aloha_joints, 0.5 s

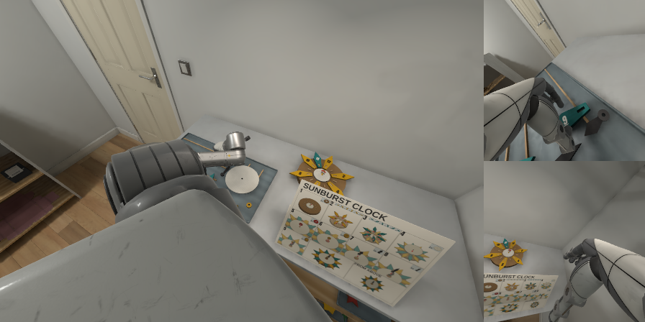R joints 117 48 -65 112 -90 98 -90, 449 2 1464, 0 0 -100, 100 0 0, 104, tips 9 -10 133, 25 112 135, 7 113 135, -11 113 131. L joints -12 52 -13 96 16 -92 122, 347 668 883, 0 0 -100, 30 -95 0, 26, tips 15 -22 122, 17 -80 124, 7 -47 80, -11 -43 71. Torso joints 924. Base. Head 59 50. Camera 94 69 1619, 34 55 -76, 85 -52 0
[-0.203, 0.907, -0.227, 1.681, 0.271, -1.598, 2.132, 0.25, 0.015, -0.022, 0.122, 0.017, -0.080, 0.124, 0.007, -0.047, 0.080, -0.011, -0.043, 0.071, 2.043, 0.837, -1.138, 1.951, -1.563, 1.705, -1.576, 1.00, 0.009, -0.010, 0.133, 0.025, 0.112, 0.135, 0.007, 0.113, 0.135, -0.011, 0.113, 0.131, 0.924, 0.000, 0.000, 0.000, 1.022, 0.867]

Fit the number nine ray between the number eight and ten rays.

[-0.182, 0.885, -0.248, 1.623, 0.259, -1.562, 2.127, 0.25, 0.015, -0.022, 0.122, 0.017, -0.081, 0.124, 0.007, -0.047, 0.080, -0.011, -0.043, 0.071, 2.043, 0.837, -1.138, 1.952, -1.563, 1.705, -1.575, 1.00, 0.009, -0.010, 0.133, 0.025, 0.112, 0.135, 0.007, 0.113, 0.135, -0.011, 0.113, 0.131, 0.924, 0.000, 0.000, 0.000, 1.022, 0.867]
